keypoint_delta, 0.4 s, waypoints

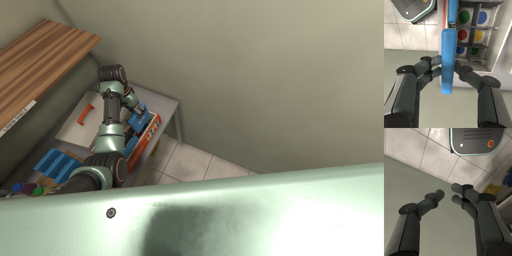R 224 832 91, -2 99 15, -99 0 -10, 12, tips 0 -15 146, 12 14 147, -12 14 147. L -258 658 402, 5 100 -3, -90 6 42, 15, tips 0 17 143, 12 -16 145, -12 -16 145. Base. Camera 1686, 0 90 44, 100 0 0

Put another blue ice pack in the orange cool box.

R500500500505500500496500499t500500500i500500500m500500500 L500557500514498494487500507t500472484i500523490m500524489 B500500500
